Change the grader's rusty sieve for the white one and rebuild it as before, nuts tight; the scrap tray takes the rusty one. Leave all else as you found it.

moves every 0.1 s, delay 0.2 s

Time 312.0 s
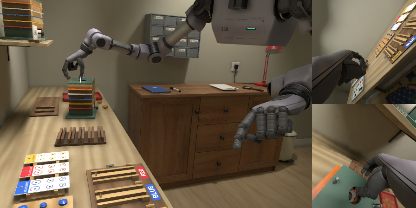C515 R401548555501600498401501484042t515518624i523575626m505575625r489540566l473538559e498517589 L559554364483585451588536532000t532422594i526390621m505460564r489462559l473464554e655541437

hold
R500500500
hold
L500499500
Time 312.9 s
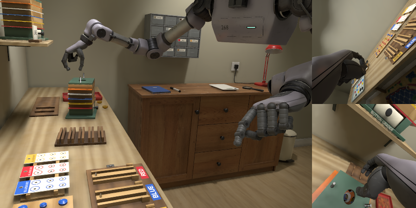C515 R401539555501600498401501484042t515518624i523575626m505575625r489540566l473538559e498511590 L559550365483585451588536532000t532422594i526390621m505460564r489462559l473464554e655536436

hold
hold
hold
hold
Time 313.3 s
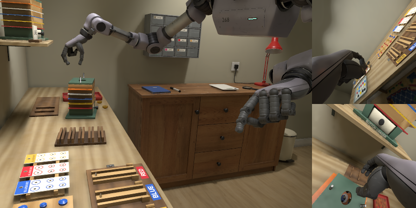C515 R401535555501600498401501484042t515518624i523575626m505575625r489540566l473538559e498507590 L559545365483585451588536532000t532422594i526390621m505460564r489462559l473464554e655532437

R500499500
B500499500
B496492503
B489481508
B481469514
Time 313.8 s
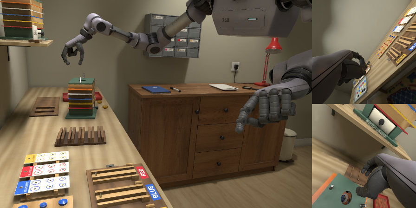C515 R400534555501600498401501483042t515518624i523575626m505575625r489540566l473538559e497507591 L559545365483585451587536533000t532422594i526390621m505460564r489462559l473464554e655532438

L500501503 B475460518
B471453521
B469449522
B469449522
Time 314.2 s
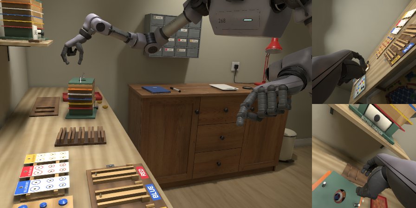C515 R397534563502600498402501479042t515518624i523575626m505575625r489540566l473538559e491507605 L564545380485585450586536536000t532422594i526390621m505460564r489462559l473464554e657532460

B471452521
B475459518
B481468514
B487479510
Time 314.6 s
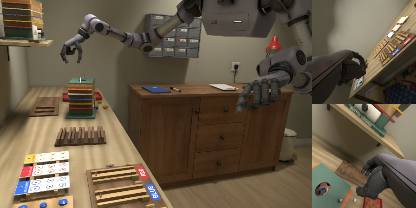C515 R392534576502600499404501473042t515518624i523575626m505575625r489540566l473538559e483507623 L570545404489586449583536542000t532422594i526390621m505460564r489462559l473464554e658532488

B494491504
hold
hold
hold
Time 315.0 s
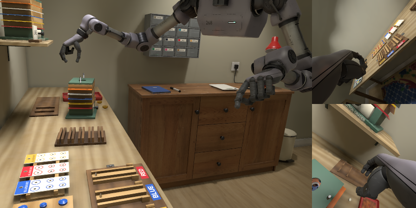C515 R390534580502600498404501471042t515518624i523575626m505575625r489540566l473538559e481507628 L572545412490585449582536544000t532422594i526390621m505460564r489462559l473464554e657532496

hold
hold
hold
R511507502500506500500t500501500i500499500
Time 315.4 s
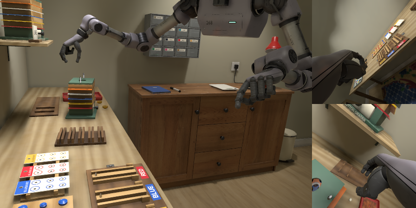C515 R390534580502600498404501471042t515518624i523575626m505575625r489540566l473538559e481507627 L572545411490585449582536544000t532422594i526390621m505460564r489462559l473464554e657532496

R523513505500513500500
R531518507501516500500
R531519506501517500500
R532519506500517500500
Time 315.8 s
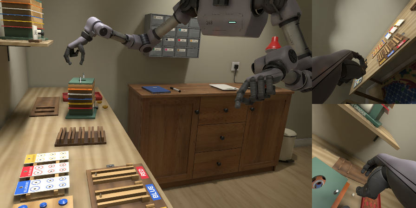C515 R398539581501600499401501486041t515519624i523574626m505575625r489540566l473538559e486509633 L572545412490586449582536544000t532422594i526390621m505460564r489462559l473464554e657532496

R533519507500517500500
R532519507501517500500
R531520506500518499500
R530521506500518499500
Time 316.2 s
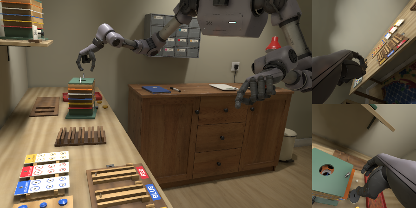C515 R412547584500600499401500512040t515519624i523574626m505575625r489540566l473538559e496516637 L572545412490585449582536544000t532422594i526390621m505460564r489462559l473464554e657532496

R528522506501517500500
R526526504501517500500
R524530502500517499500
R520536501501518499500
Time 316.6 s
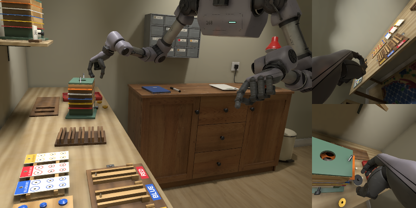C515 R424557586500600499407500538040t515519624i523574626m505575625r489540566l473538559e507526632 L572545412490585449582536544000t532422594i526390621m505460564r489462559l473464554e657532496

R515540500501518500500
R509544497501517500500
R505547496501515500500
R503543496500511500500
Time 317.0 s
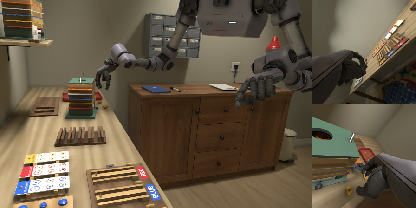C515 R431574586500600500421501561040t515519624i523574626m505575625r489540566l473538559e517535619 L572545412490585449582536544000t532422594i526390621m505460564r489462559l473464554e657532496

R502535498500508500500
R501519500
R500506500
R500500500
